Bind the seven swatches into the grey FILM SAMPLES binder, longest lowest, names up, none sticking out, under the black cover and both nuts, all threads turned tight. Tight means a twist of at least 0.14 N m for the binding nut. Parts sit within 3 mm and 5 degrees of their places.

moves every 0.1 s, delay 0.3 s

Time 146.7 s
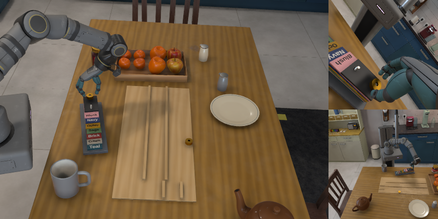C540 R441735548500600500408500460035t513515605i520563605m505564606e404656522

R499505500500427500500e431511518
R499506500500430500500e424515513
R500506500500436500500e427515506
R501504500500451499500e444508500
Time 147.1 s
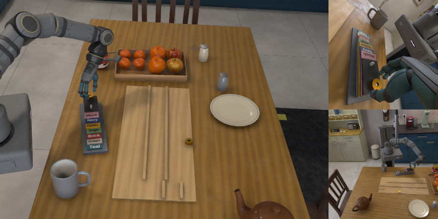C540 R441736548500600500458500409035t513515605i520563605m505564606e395659526

R501502500500470499500e466504498
R501501499
hold
hold
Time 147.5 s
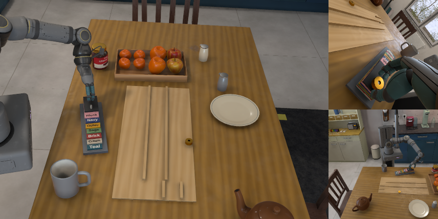C540 R440738549499600499535500406035t513515605i520563605m505564606e369663528

hold
Rt500504500i500497500m500497500
Rt500506500i500495500m500494500
Rt500506500i500495500
Rt500505500i500495500m500494500
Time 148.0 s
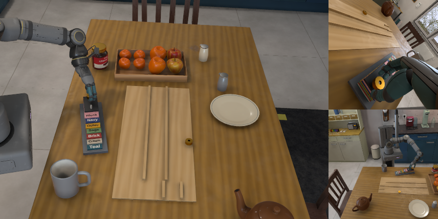C540 R440739549500600499542499409035t513516605i520563605m505564606e368663528

Rt500504500i500495500m500494500
Rt500499500i500495500m500494500
Rt500501500i499499500m500499500
Rt501509498i499497499m500497498
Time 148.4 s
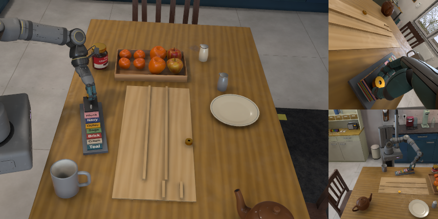C540 R440739549500600499541499409023t513521605i520557605m505557606e368663528

Rt501517496i499494498m500494497
Rt502520494i499491497m500491496
hold
Rt500513496i499493498m500492497
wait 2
R501499500500503500500
R501499500500516500500
